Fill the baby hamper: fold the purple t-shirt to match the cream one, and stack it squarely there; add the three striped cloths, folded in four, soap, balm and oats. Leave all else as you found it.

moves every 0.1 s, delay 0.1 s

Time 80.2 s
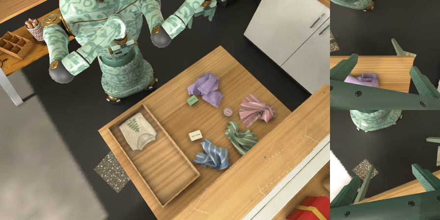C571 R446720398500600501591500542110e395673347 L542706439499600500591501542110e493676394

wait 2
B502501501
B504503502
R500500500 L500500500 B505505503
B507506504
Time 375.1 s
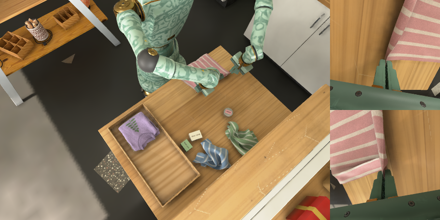C571 R543751365492598518561520423003e481668357 L592751394484598512440480578002e607668454

R504505497496500496500 L504505495496499496500
R503504497495500497500 L503505495495500496500
R502503498496500497510 L501503497495500497510
R501501500497500498500 L501500499497500498500
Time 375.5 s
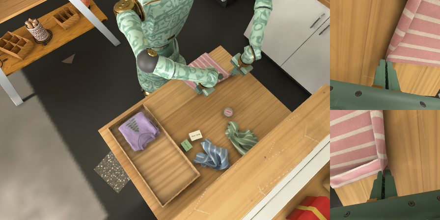C571 R545754363497599512562511422004e480668356 L593754392489599505439489578003e608669455

R500500500
R500499500500500500497 L500500500
hold
hold
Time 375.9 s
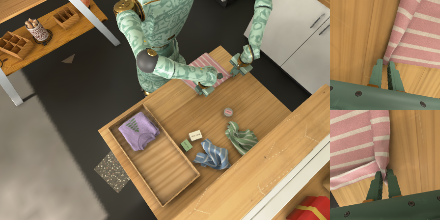C571 R545754363498599510562509422011e480668356 L593754392491599504438491578012e608669456

R500499501500500500514 L500499500500500500513
hold
L499498501
R499499500
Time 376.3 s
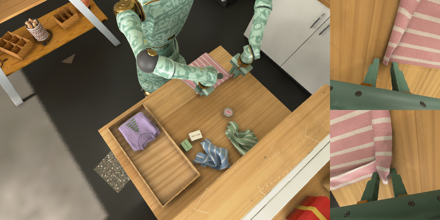C571 R546754363498599510562509422025e480668357 L594754392491599504438491578025e608669455

R499497500500500499503 L500497501
R499489500499500499500 L500490501499500499500e499490501
R499481501498500499500 L500482501498500499505
R498475502498500499500 L499475502498500499500
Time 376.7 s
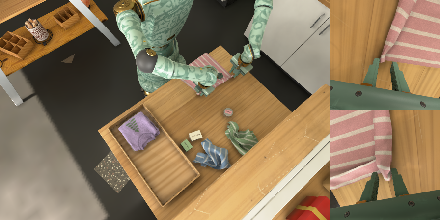C571 R545752363499600510562508422028e479667356 L594752392491600503438492578025e608667456

R497474502498499498504e493480502 L499474503498501499503
R496480502499493496500 L498480504496506500500
R493487503500488493500 L497487507494512502500
R489490504501485492500 L495491511493515503500
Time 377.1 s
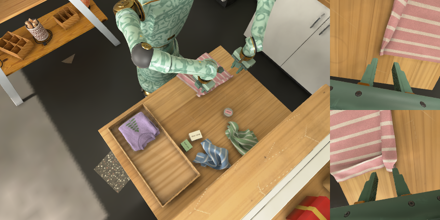C571 R544742363503600507565504424032e476660357 L593742393492600499441496581032e610660460

R486491505501485492503 L493491515493515503503
R483492507501485492500 L491491519493515503500
R481493509501485493500 L491493521493515503500
R479493509501485493500 L490494523493515503500
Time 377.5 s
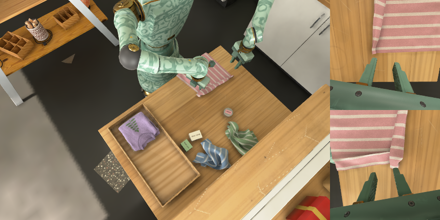C571 R539739365513599510580496441035e464659354 L591739399487599491461504592035e615658470

R478494510501485492504 L489494524493515503504
R477495511502485492500 L487495525493515503500
R478496511502485492500 L487496524493515503500
R480497511501485493500 L487497522493515503500
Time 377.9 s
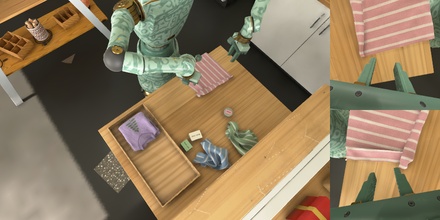C571 R530736369521597515591486460039e449660353 L586736409481597483482513597039e620659483

R481498511500485492500 L487498521492515503500
R482500512499485491500 L487500520491515502500
R483502513498486489503 L486502518489514501503
R484505514497486488500 L485505518488514500500
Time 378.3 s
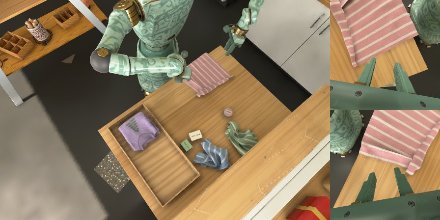C571 R521736374529593521595475481039e436663353 L581736418473593476503525597039e623662495

R483507514496486488500 L484507519488514499500e503509525
R483509515496487488500 L484509520488513499500e502510525
R483510515497487488500 L483510520487513500500
R484511515497486488500 L484511519487514500500e501521528
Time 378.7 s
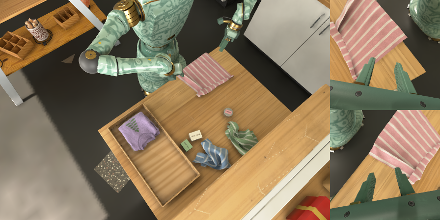C571 R514739380541588523590457502042e423669356 L575739426469589466523542588042e624666506

R484511515496486488503 L485511518488514499503e500521526
R486510514496487488500 L486510516488514499500e498521524
R488509512496487488500 L487509514488514499500e497520524
R490507510497486488500e480514513 L490507512487513499500
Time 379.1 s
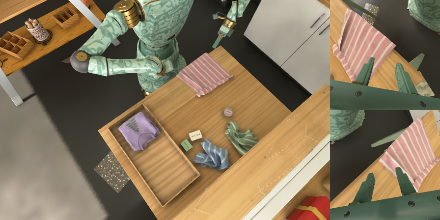C571 R507744386551581528579443522045e411676362 L568744433461581457540557572045e624675517

R492505508497487489500e483514512 L492505509488512500500
R496502504498492493500e491509507 L495503505493508500500
hold
R500500500 L500500501
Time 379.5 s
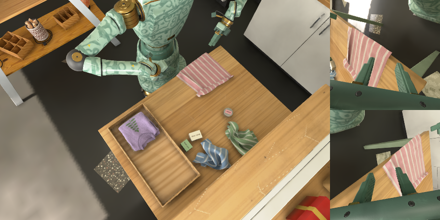C571 R504746389558574534564433537045e404681366 L565746437454574451551567554045e622680524

hold
R500500501 L499500500500500500506
R503500501 L497506499
R508500501 L495512497500500500509
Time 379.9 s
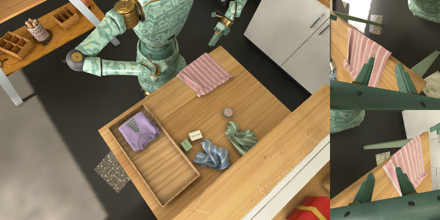C571 R504746389558574534564433538045e404681366 L565746437454574452552567554046e622680524

R512500501 L493517495
R513500502 L491520494500500500505
R514500503500501500500 L489518493
R515501503 L488515492
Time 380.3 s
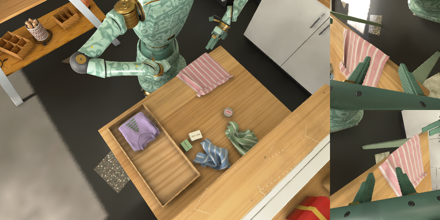C571 R509746390558574534564433538045e409681363 L562753435454574452551567554060e624683518

R515501503 L487510490500500500500
R516501503 L486507489
R516501503 L486504490
R514502504 L489502492500500500492
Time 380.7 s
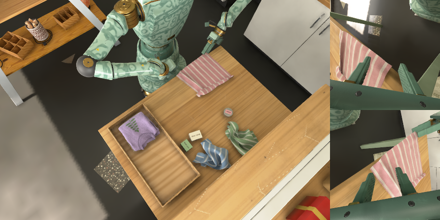C571 R516747391558574534564433537045e417681358 L556758430454574452551567554060e625689509

R510502503
R507502502 L499498500500500500490
R506502502 L501496502
R505502502 L502496503500500500489
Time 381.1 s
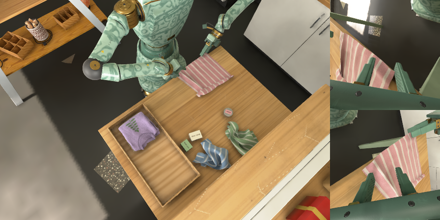C571 R521748392558574534564433537045e423681356 L554759428454574452551567554041e624691505

R503502501 L503496503
R502502501 L503496503500500500491
R502502501 L503496503
R502503501 L503496503500500500491
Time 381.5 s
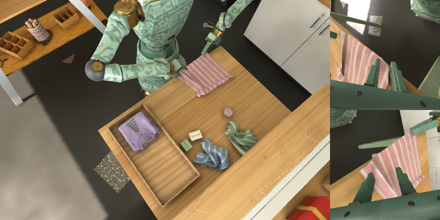C571 R522749393558574534564433537045e426682355 L555757430454575452551567554021e625689508

L502496502
R500501500 L502497502500500500496e500494501
R500501500 L502499502
R500501501 L502500502500500500495
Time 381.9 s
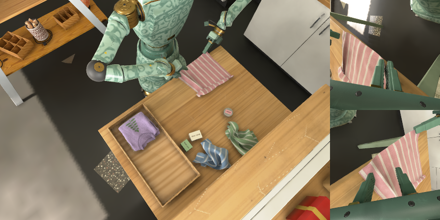C571 R523750393558574534564433537045e426682354 L556756430454575452551567554007e625687509

R500501501 L502501502
L502501502
hold
hold
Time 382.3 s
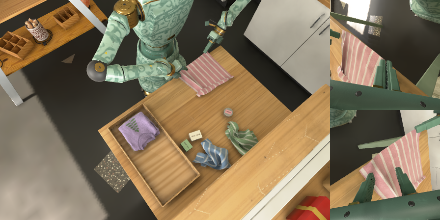C571 R523751393558574534564433537045e427683354 L557756431454575452551567554002e625687510

hold
R500500500
R500501500
R500502501
R500503501
R500503500
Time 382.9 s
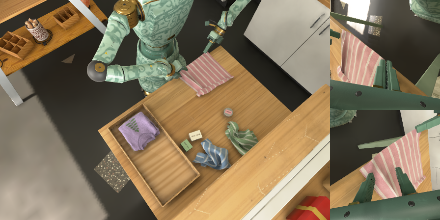C571 R523751393558574534564433537045e427683354 L557756431454575452551567554002e625686510

R500503500
R500503500
R500503500
R499502500
